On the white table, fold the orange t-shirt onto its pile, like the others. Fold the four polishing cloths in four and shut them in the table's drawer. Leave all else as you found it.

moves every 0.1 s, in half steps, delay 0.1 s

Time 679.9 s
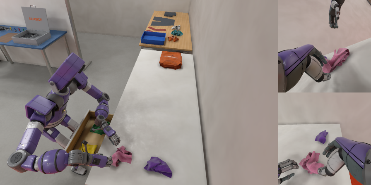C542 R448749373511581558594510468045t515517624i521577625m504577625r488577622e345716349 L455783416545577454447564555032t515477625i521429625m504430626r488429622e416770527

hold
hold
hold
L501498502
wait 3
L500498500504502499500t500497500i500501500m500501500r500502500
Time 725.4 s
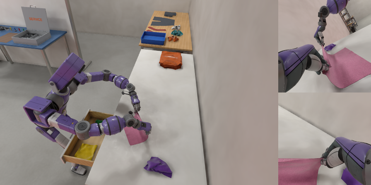C542 R516762432513597520599488496000t516544624i522552626m504544624r488547622e415716400 L496772491515588456468547582000t517453625i523445627m505454625r488453622e421736571

R511510502 L510510505
R506506500
L503502501
hold
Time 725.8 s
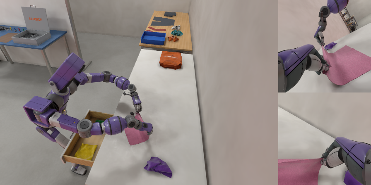C542 R519764433514597520599486496000t516544624i522552626m504544624r488547622e416718403 L497774492515588456468547582000t517453625i523445627m505454625r488453622e421736570

hold
R495500498 L495500498e500492504
R490500495501500497500 L490500497
R485500493 L486500497
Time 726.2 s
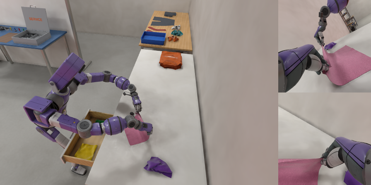C542 R518764433515597520599485496000t516544624i522552626m504544624r488547622e415718400 L497774491516588456468547582000t517453625i523445627m505454625r488453622e421735571

R478504491501500497500 L481502494
R473506491501500497500 L478502493
R471508490501500497500 L476502492500502500500
R468510488500500496500 L476504492
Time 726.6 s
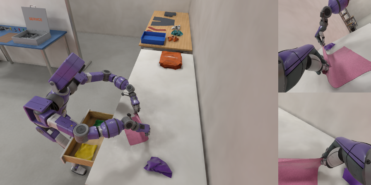C542 R512765431517596520599483496000t516544624i522552626m504544624r488547622e411718392 L492775490515588456468547582000t517453625i523445627m505454625r488453622e419735573

R468510488502502495500 L476504494
R471512490 L476504492
R471512490503500497500 L478502491
R471512490 L478506493
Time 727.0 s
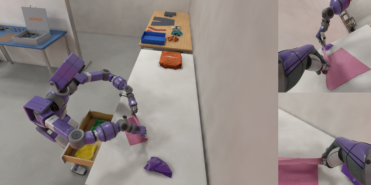C542 R506768428521596521598480495000t516544624i522552626m504544624r488547622e406720383 L487775488515588456468547582000t517453625i523445627m505454625r488453622e417734575

R473514491501500497500 L479506495
R473518491501500497500 L478508493
R473520491501500497500 L481508494
R473518491501500497500 L479512495
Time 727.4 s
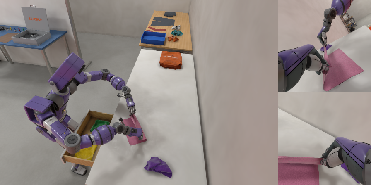C542 R500771426523595522597478495000t516544624i522552626m504544624r488547622e401723378 L483777487515588456468547582000t517453625i523445627m505454625r488453622e416734577

R473520491501502497500 L478512493
R475522490501502497500 L478512493
R478522491501500497500 L481512494
R478524493501500497500 L481514494
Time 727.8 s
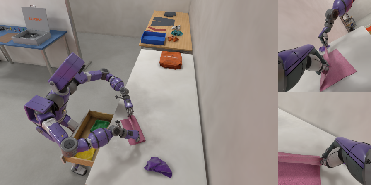C542 R495776425525594522597476494000t516544624i522552626m504544624r488547622e397726374 L478780485515588456468547582000t517453625i523445627m505454625r488453622e414735578

R480524492501500497500 L481516494
R480526492501500497500 L481516494
R481526494501500497500 L481516494
R483524494501500497500 L483516495
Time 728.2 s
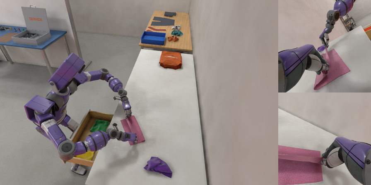C542 R490781423527594523596474494000t516544624i522552626m504544624r488547622e393730371 L474783484515588456468547582000t517453625i523445627m505454625r488453622e413735579

R487522494501500497500 L486516497
R492518496 L488512496
R493514498 L490510497
hold
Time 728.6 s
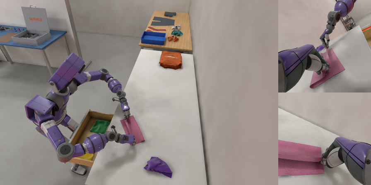C542 R488785422528593523596473493000t516544624i522552626m504544624r488547622e390733370 L471786483515588456468547582000t517453625i523445627m505454625r488453622e412736579

hold
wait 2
R500502500501502497500
L500500500498500501500
R499504498
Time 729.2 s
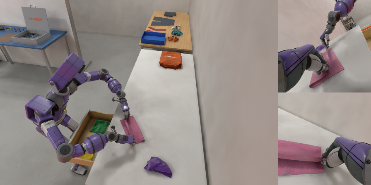C542 R488785423529593524596472493000t516544624i522552626m504544624r488547622e390734370 L471786483515588456468547582000t517453625i523445627m505454625r488453622e412736579

R502504499501500497500 L498502501497500499500
R502506499 L498504501
R502504499500500496500 L498504501497500499500
R501504502 L500502500495500498500
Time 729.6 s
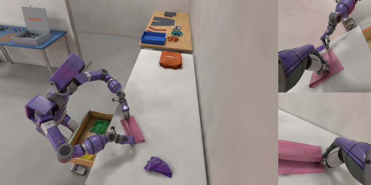C542 R488786422530592524595471492000t516544624i522552626m504544624r488547622e389735370 L471786483515587454468548582000t517453625i523445627m505454625r488453622e411738579

R501506502503502497500
R503506501502502495500 L500502500497500499500
R502506499 L500502500497500499500
R500506500501500497500 L498504501496500500500
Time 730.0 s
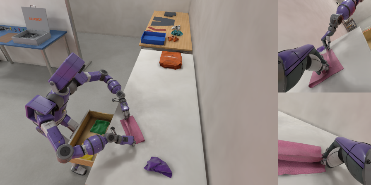C542 R489787423533591525594468491000t516544624i522552626m504544624r488547622e389738371 L471787483517586452469551580000t517453625i523445627m505454625r488453622e410739579

R500504500501500497500 L498504501496500500500
R500504500501502497500
hold
L500500500499500498500
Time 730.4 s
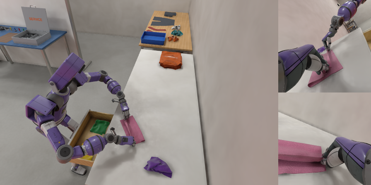C542 R489788423535590525594467490000t516544624i522552626m504544624r488547622e388739371 L471787483517585450469553579000t517453625i523445627m505454625r488453622e409741579

hold
hold
hold
L498500501
R497500499 L496500500
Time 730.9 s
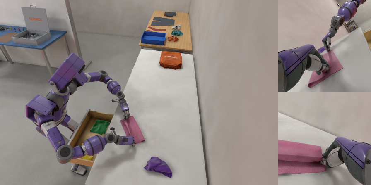C542 R489788423535590525594467490000t516544624i522552626m504544624r488547622e388739371 L471787483518585450469553579000t517453625i523445627m505454625r488453622e408741579

R495500498 L493500498e501490504
R495500498 L488500496
R495500498500498500500 L488500496
R492502496 L486502497
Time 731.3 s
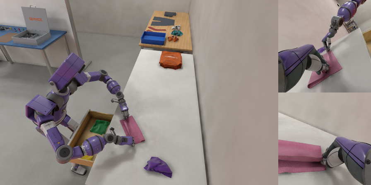C542 R488788422534590526594467491000t516544624i522552626m504544624r488547622e387739370 L469787482518585450469553579000t517453625i523445627m505454625r488453622e408740580

R492500496 L486502497
R492500496 L486502497501500502500
L490500497
R497500499
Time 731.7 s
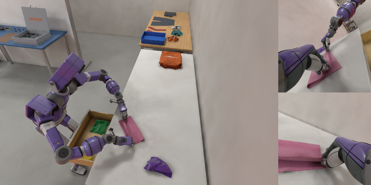C542 R486788422534590526594467491000t516544624i522552626m504544624r488547622e386739369 L466788482517585450469553579000t517453625i523445627m505454625r488453622e408739580

L497500499
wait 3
Rt503529484i497479490m500495496r500502500 Lt502469484i496524489m500507495r500498500
Rt501512493i499492496m500506499r499508500 Lt499489494i498510495m499496498r499492500
Rt500491499i500510500m500518501r500517500 L500498500t498512500i499495499m500485501r499480502
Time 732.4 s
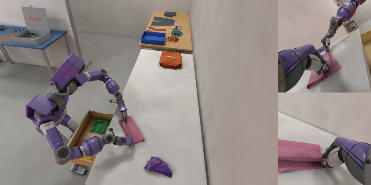C542 R486788422534590526594467491000t515544624i522552626m503544623r488548622e386739369 L466788482517585450469553579000t517453624i523445627m503455624r488452622e408739580

Rt500484501i499510499m500520502r500514500 Lt498519500i499489498m501480502r500486500
Rt500481502i498516499m501517502r501508499 Lt498524500i498488498m501481501r501492499
Rt500487502i499511500m501510501r500506500 Lt499517500i499491499m501489500r501495499
Rt500496500i500505500m501504500 Lt500506500i499497500m500496500
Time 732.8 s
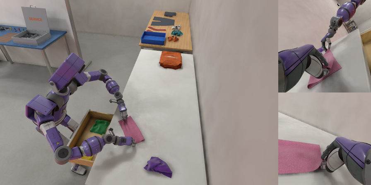C542 R486788422534590526594467491021t515528624i521564625m504565625r488562621e386739369 L466788482517585450469553579021t515471624i521434625m504435625r488437622e408739580

R500500500m500501500 Lm500500501
R500498500 Lt500498500i500499500m500499500r500501500
L500498500t501493499i500502499m500501499r500503500
R499496498m500499500 L498496501t501488498i500504499m500502499
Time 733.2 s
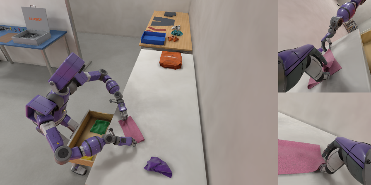C542 R486788422534590526594467491025t515527624i521567625m504567625r487567622e386739369 L466787482517585450469553579025t515472624i521432625m504432625r488434622e408738580

R497496499 L497494499t501484496i500507498m500504499
R498496501 Li500506499
R500496500 L500496500t499510502i500498501m500499501r500497500
hold
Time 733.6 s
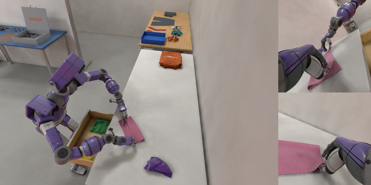C542 R486787422534590526594467491024t515527624i521567625m504566625r487567622e386738369 L465787481517585450469553579005t516457620i521439623m504436624r488436622e408738581

L502498499499500498500
hold
hold
hold
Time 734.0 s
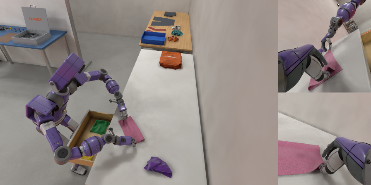C542 R486787421534590526594467491024t515527624i521567625m504566625r487567622e386738369 L466786481518585450469553579023t515472624i521434625m504434625r488433622e408738581

hold
R498500501 L499500503
R496498500498500501500
R492498496499500503500 L498500505503500501500
R489496493500500504500 L496498508
R488496492500500504500 L495498510503498501500
